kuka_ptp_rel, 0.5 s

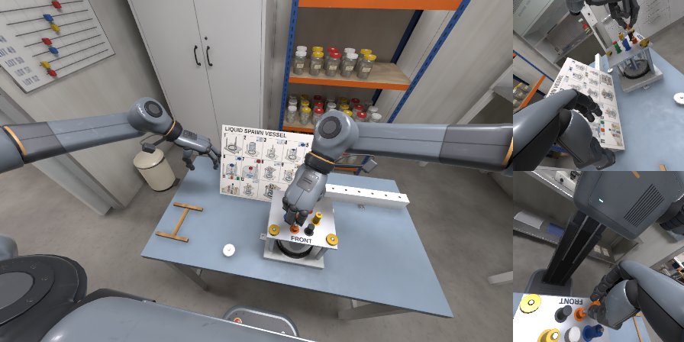R joints 90 62 -97 108 -44 73 77, 360 -54 256, -1 1 -100, -87 49 1, 6, tips 17 32 123, 24 54 125, 6 55 125, -14 43 56. L joints 57 90 -74 96 -46 52 108, 517 269 223, 0 0 -100, -34 94 0, 62, tips 17 -7 124, 27 -86 125, 6 -86 125, -13 -40 66. Torso joints 717. Base. Head 10 48. Camera 128 14 671, 66 12 -74, 18 -98 0

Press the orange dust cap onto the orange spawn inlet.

R: PTP_REL {A1 -1.69, A2 -0.28, A3 -0.51, A4 -0.06, A5 -1.03, A6 -1.54, A7 -1.21}
R: GRIP(0.0)
L: GRIP(62.2)
